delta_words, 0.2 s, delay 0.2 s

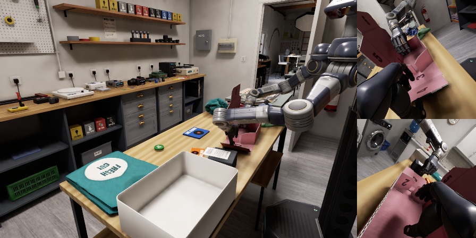R 419 462 1181, -17 95 -27, -49 -32 -81, 75, tips 15 2 124, 21 92 126, 4 91 125, -12 92 122, -27 93 108. L 295 466 963, 22 97 11, -45 21 -87, 28, tips 16 -17 107, 16 -76 108, 6 -43 74, -10 -40 66, -21 -39 59. Base. Camera 1336, 0 33 94, 100 1 0

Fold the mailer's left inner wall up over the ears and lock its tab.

R left 18 up 16 near 38 tipnear 10 tipleft 6 open 1t500500500i500500500m500500500r500501500l500499500 L right 0 open 1t500500500i500500500m500500500r500500500l500500500 B500500500
